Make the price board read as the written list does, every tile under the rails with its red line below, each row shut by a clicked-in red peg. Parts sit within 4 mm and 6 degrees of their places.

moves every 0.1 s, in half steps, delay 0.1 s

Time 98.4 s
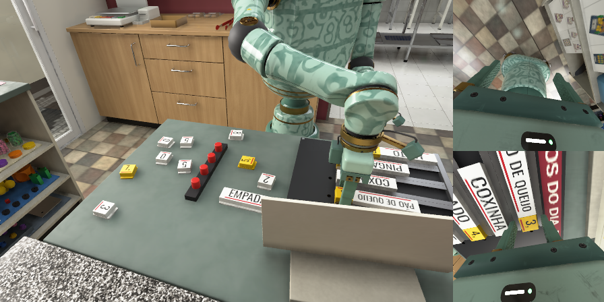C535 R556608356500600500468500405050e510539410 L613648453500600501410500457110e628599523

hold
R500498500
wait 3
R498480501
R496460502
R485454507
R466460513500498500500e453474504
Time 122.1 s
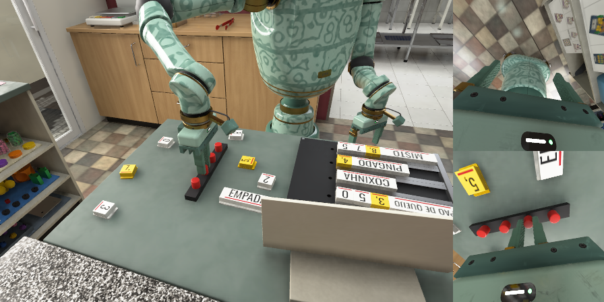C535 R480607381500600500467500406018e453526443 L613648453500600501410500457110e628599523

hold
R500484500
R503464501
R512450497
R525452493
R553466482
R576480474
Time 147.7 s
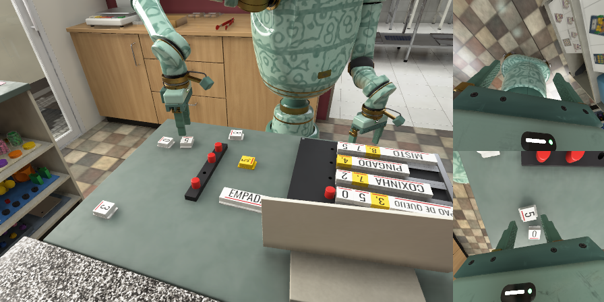C535 R465601419500600500491500400050e441512479 L613648453500600501410500457110e628599523

R500542500
R500532500
R500518500500500500460
R501508502498500501460
R501504502498500501460
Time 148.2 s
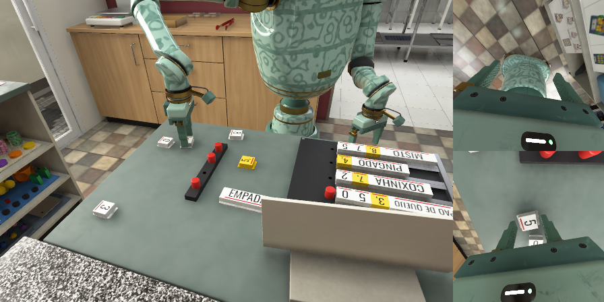C535 R465610419500600501491501400041e442514474 L613648453500600501410500457110e628599523

R501504502500500500500
hold
hold
hold
hold
R498484501
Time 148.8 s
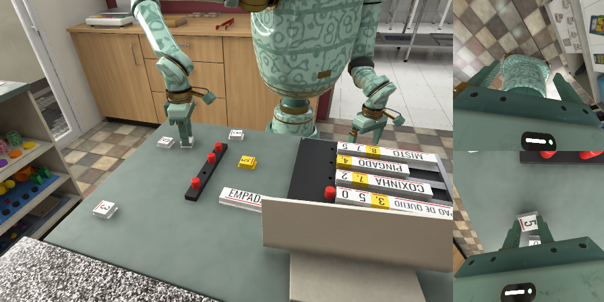C535 R465610419500600500491500400033e442514474 L613648453500600501410500457110e628599523

R502464499
R515452493500502500500e498496514
R531454486
R559462470500504500500
R587472455500508500500
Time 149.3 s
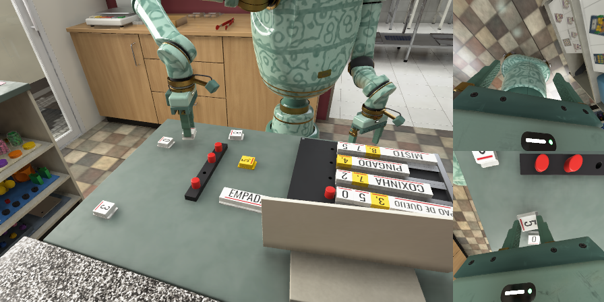C535 R469601417500600500490500401033e441513476 L613648453500600501410500457110e628599523

R606484444500508500500
R614494441500508500500
R616500442500510500500
R618500441500510500500
R617500439499510498500
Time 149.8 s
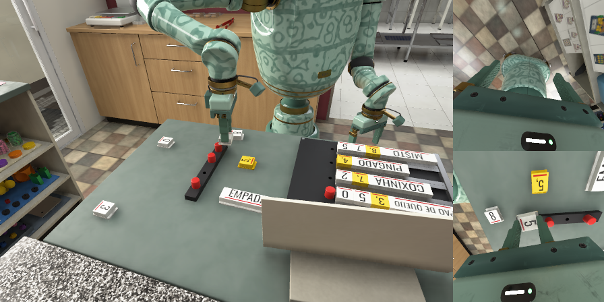C535 R497598402499600501481501402033e447521453 L613648453500600501410500457110e628599523

R617498439499508498500
R617498439499508498500e579536408
R616498442498510501500e589524412
R615498440498510501500
R615500440497508499500
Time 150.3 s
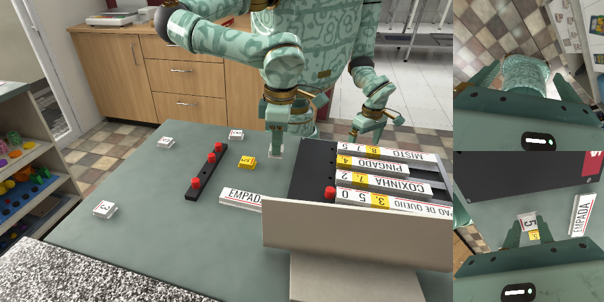C535 R528598386499600501473501404033e467531428 L613648453500600501410500457110e628599523

R603504446497508499500
R587508455497508499500
R562512467
R537512481
R514508491
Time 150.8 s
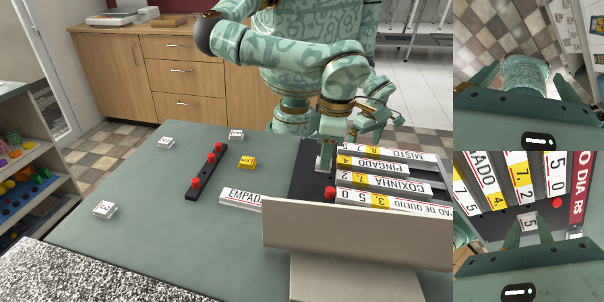C535 R551600374499600501468500405033e491536414 L613648453500600501410500457110e629599523

R503504497500502500500
hold
R498498501500500500500
hold
hold
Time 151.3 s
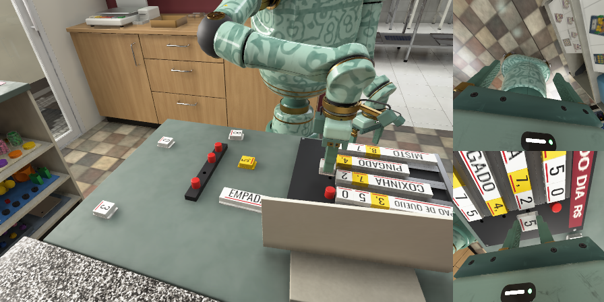C535 R552601373500600500467500406033e493537413 L613648453500600501410500457110e629599523

hold
hold
R498500501
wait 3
R502508499
R503518497
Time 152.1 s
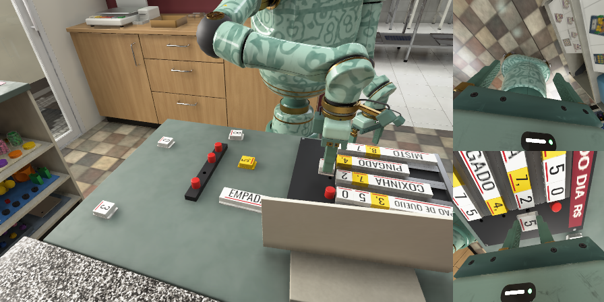C535 R552601373500600500467500406033e493537413 L613648453500600501410500457110e629599523

R504524498
R504524498
R502518499
R502512499
R504504500
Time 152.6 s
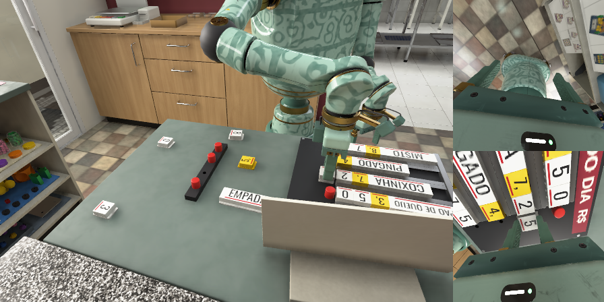C535 R553607373500600501467500406033e494539413 L613648453500600501410500457110e629599523

R508502498
R517502494
R527502492
R533502489
R533502489
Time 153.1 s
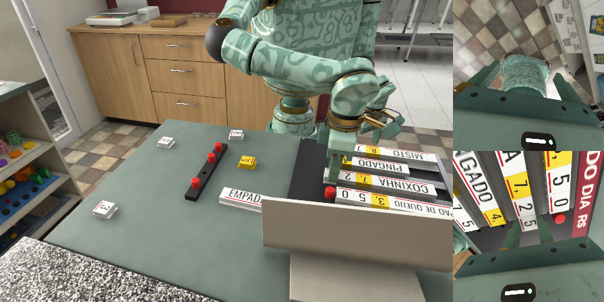C535 R556607371500600501467500406033e498540412 L613648453500600501410500457110e629599523

R525502493
R517502494
hold
R502500499499500498517
hold
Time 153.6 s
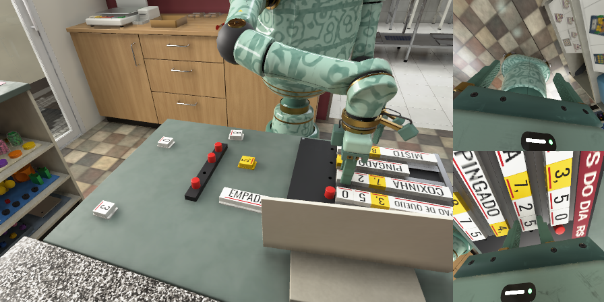C535 R562607369500600501467500405033e504540411 L613648453500600501410500457110e629599523

hold
hold
hold
hold
R501480502
R496462502
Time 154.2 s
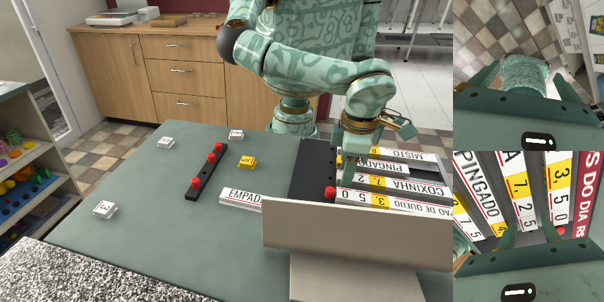C535 R562607369500600500467501405050e503540411 L613648453500600501410500457110e629599523

R483456501
R465462501501500502488
R432478501
R402492502
R379498501
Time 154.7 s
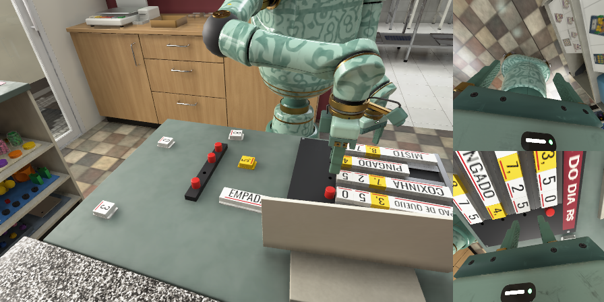C535 R551599370500600500467500406038e496536412 L614648453500600501410500457110e629599523

R370500501
R368500500500500500500
R368500501
R368500501
R366500500
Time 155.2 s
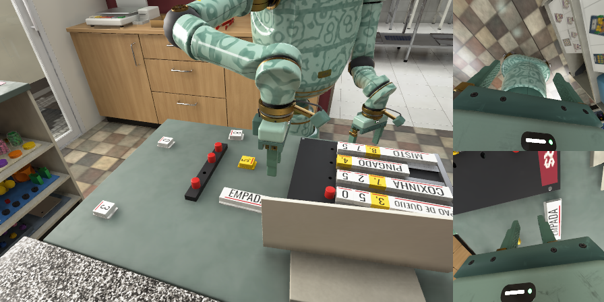C535 R517599370500600500467500405038e473534423 L613648453500600501410500457110e629599523

R368498500
R370498501
R382498502
R399500501
R428500501
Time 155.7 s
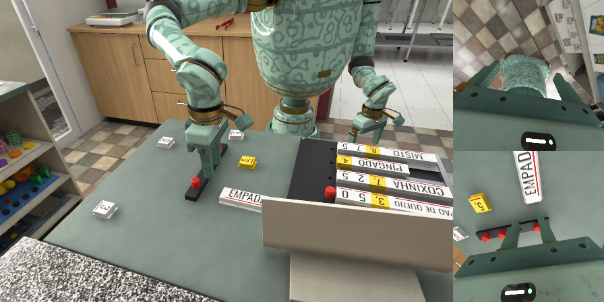C535 R484598370500600500467500405038e459529435 L613648453500600501410500457110e629599523

R456498500
R480498500
hold
hold
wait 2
R501500502
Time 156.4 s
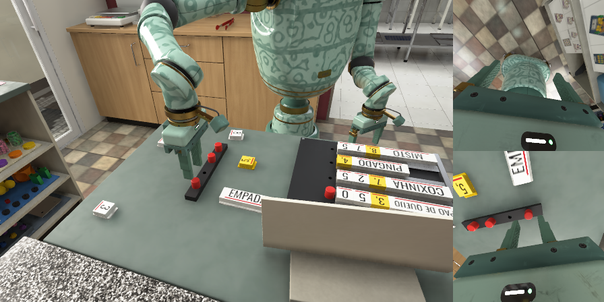C535 R476598370500600500467500406038e457528438 L613648453500600501410500457110e629599523

R503500501
hold
R501498502
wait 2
R500512500
R500526500
R500538500
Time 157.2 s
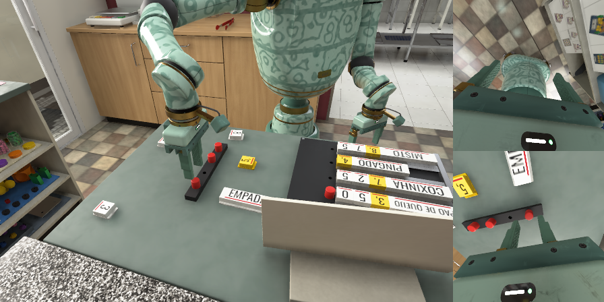C535 R476599370500600500467500406038e457529438 L613648453500600501410500457110e629599523

R499538498
R500528500
R500516500498502501462
hold
R501502502
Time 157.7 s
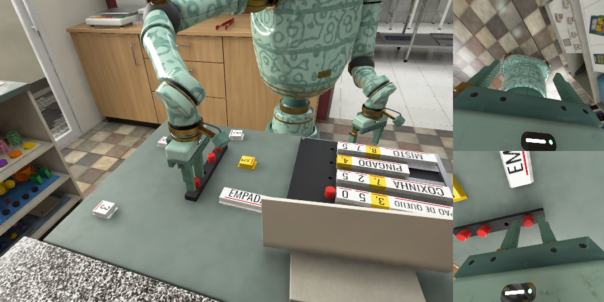C535 R476607370500600500467500406038e458531437 L613648453500600501410500457110e629599523

hold
hold
R500500500
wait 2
R500482500
R503462501
R512450503
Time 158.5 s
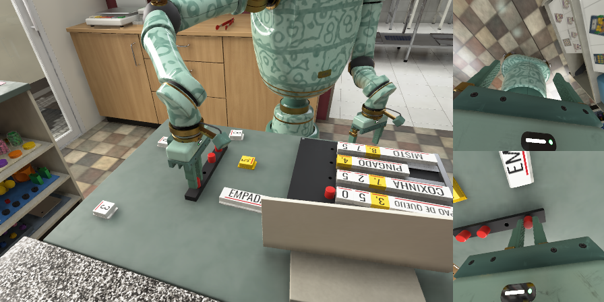C535 R476607370500600500467500406018e458531437 L613648453500600501410500457110e629599523

R532452503
R561468503
R588484503e520500476
R609494502
R621496504
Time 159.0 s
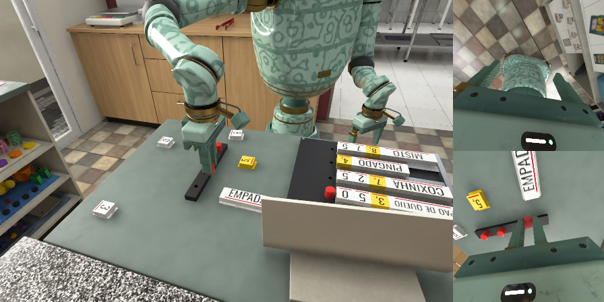C535 R488597370500600500467499406018e459529435 L613648453500600501410500457110e629599523

R626500506
R623498505
R623498505
R626500506
R623500505
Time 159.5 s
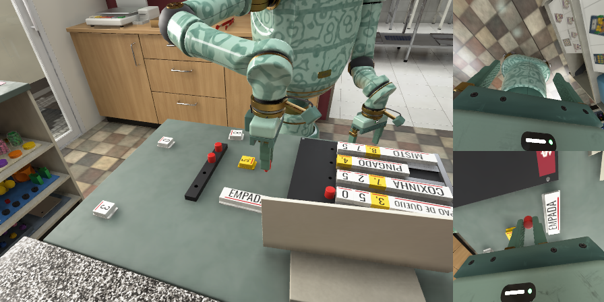C535 R520597371499600500466500406018e472533424 L613648453500600501410500457110e628599523

R622498505499500498500
R608498505e572502465
R590500504
R561506503
R537514503
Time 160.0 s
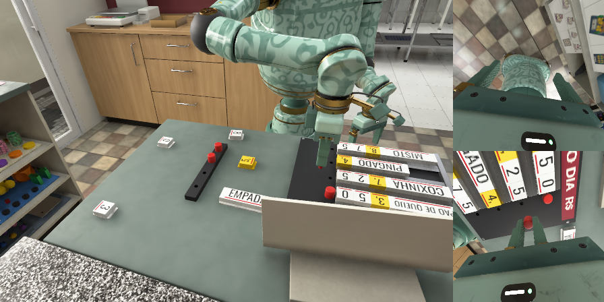C535 R550597372500600500466500406018e491535414 L613648453500600501410500457110e628599523

R516524501
R505530502
R500520500
hold
hold
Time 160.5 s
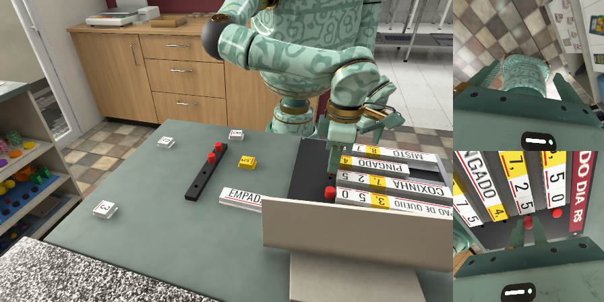C535 R555603372500600500466500406018e495538413 L613648453500600501410500457110e628599523

hold
R498504501
R499508503501500502500
R499510503
R501508502
R500508500
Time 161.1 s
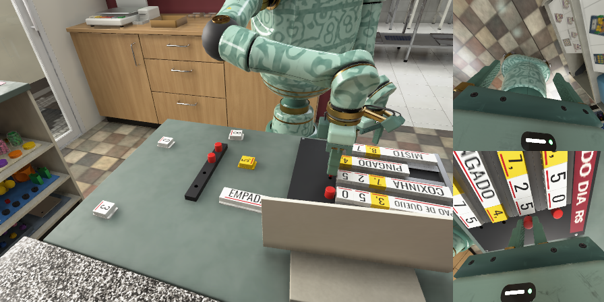C535 R554604372499600500466500406018e496538413 L613648453500600501410500457110e628599523

R500508500
R500508500
R498508501
hold
hold
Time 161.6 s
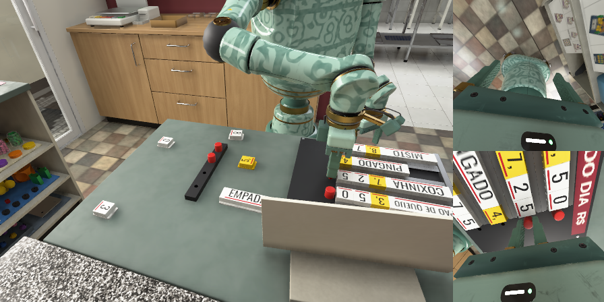C535 R554606372499600500467500406018e496539413 L613648453500600500410500457110e628599523

hold
R498510501
R498518501
R498520501
R498522501
hold
